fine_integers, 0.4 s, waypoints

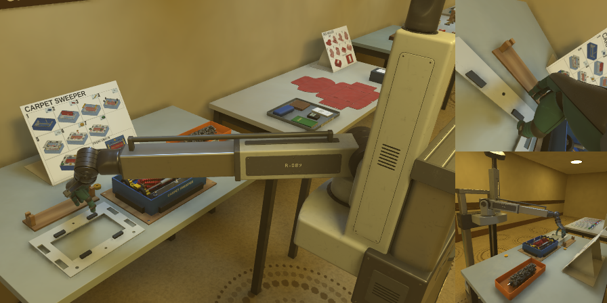R 742 437 55, -10 -26 -96, 99 1 -11, 58, tips 15 11 122, 21 84 123, 4 84 123, -13 85 119, -28 86 105. Base. Camera -285 1101 912, 52 -71 -48, -78 -62 8
74205,43723,5546,21033,21542,-3934,5778,1491,1094,12223,2117,8362,12294,421,8381,12281,-1259,8471,11922,-2809,8572,10538,0,0,0

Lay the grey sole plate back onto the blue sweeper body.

74219,43770,4926,21048,21571,-3890,5813,1480,1072,12221,2114,8452,12290,429,8403,12281,-1263,8520,11924,-2804,8578,10573,0,-17,3
